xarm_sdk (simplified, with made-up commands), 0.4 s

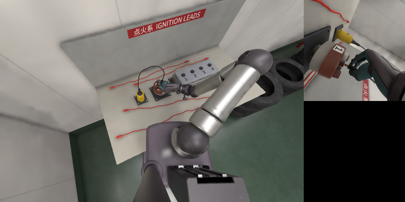R 482 74 144, 82 55 -16, -55 83 5, 9, tips 17 33 124, 26 58 126, 6 56 126, -10 43 56, -22 42 51. Base. Camera 4 152 838, 43 -1 -90, -2 -100 0
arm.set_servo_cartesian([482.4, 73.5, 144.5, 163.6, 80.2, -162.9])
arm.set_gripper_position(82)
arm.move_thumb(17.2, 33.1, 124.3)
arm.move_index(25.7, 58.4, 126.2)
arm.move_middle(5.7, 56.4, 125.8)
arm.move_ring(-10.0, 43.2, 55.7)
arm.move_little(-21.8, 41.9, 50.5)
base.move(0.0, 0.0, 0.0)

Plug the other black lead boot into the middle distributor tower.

arm.set_servo_cartesian([482.0, 73.3, 136.9, 164.3, 80.2, -162.2])
arm.set_gripper_position(0)
arm.move_thumb(22.0, 56.6, 115.3)
arm.move_index(21.6, 43.5, 120.3)
arm.move_middle(5.3, 48.4, 122.1)
arm.move_ring(-10.3, 42.6, 55.9)
arm.move_little(-21.4, 41.9, 50.5)
base.move(0.0, -0.1, 0.0)
